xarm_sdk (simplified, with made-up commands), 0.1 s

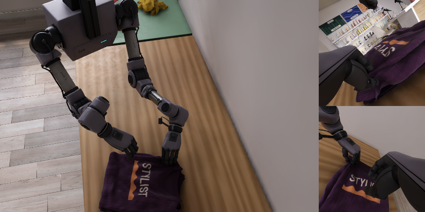R 617 -160 204, 10 8 -99, 76 64 12, 24, tips 15 27 124, 22 66 125, 5 66 125, -13 66 122, -32 67 109. L 680 -11 56, 29 -37 -88, -54 70 -47, 6, tips 14 -31 125, 21 -52 126, 5 -51 126, -11 -49 123, -28 -49 110. Base. Camera 1327 -516 1370, -53 39 -75, 60 80 0
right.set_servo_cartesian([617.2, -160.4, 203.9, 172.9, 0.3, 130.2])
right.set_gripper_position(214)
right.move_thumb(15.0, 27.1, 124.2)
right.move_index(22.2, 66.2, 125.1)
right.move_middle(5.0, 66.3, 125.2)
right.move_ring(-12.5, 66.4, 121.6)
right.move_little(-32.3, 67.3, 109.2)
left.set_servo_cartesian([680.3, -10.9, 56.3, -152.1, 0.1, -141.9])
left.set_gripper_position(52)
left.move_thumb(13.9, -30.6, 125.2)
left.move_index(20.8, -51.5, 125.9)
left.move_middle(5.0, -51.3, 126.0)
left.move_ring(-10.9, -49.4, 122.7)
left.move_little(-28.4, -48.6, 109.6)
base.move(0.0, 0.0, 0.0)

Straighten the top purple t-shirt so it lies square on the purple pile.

right.set_servo_cartesian([617.0, -160.7, 203.8, 172.9, 0.3, 130.2])
right.move_thumb(15.0, 27.2, 124.1)
right.move_index(22.2, 66.8, 125.0)
right.move_middle(5.0, 66.7, 125.2)
right.move_ring(-12.3, 66.1, 121.8)
right.move_little(-32.0, 67.4, 109.2)
left.set_servo_cartesian([677.3, -6.8, 57.3, -152.2, 0.1, -141.9])
left.set_gripper_position(140)
left.move_thumb(14.9, -24.6, 124.2)
left.move_index(21.8, -66.5, 126.9)
left.move_middle(5.0, -67.3, 126.0)
left.move_ring(-12.9, -66.4, 122.7)
left.move_little(-33.4, -70.6, 110.6)
base.move(-0.1, -0.1, 0.0)
